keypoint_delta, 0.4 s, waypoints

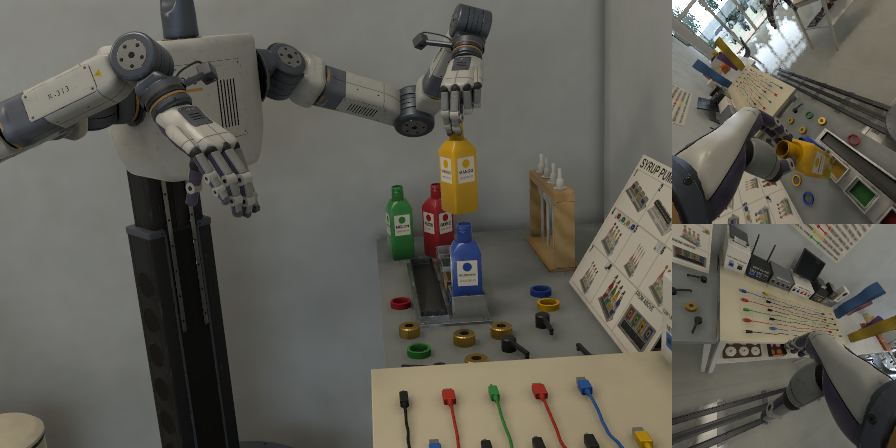R -181 236 1048, 0 100 0, 79 0 -62, 96, tips 15 -12 123, 21 106 124, 4 106 125, -13 107 122, -28 104 102. L 216 233 1520, -1 100 -4, 35 4 93, 21, tips 15 -28 124, 23 -64 126, 6 -64 125, -10 -43 56, -22 -42 51. Base. Camera 587, -2 26 97, 100 9 0

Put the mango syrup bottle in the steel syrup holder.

R500500500t500500500i500500500m500500500r500500500l500500500 L500566499498499483497500517t500483496i498510497m500507497r500500500l501500500 B500500500
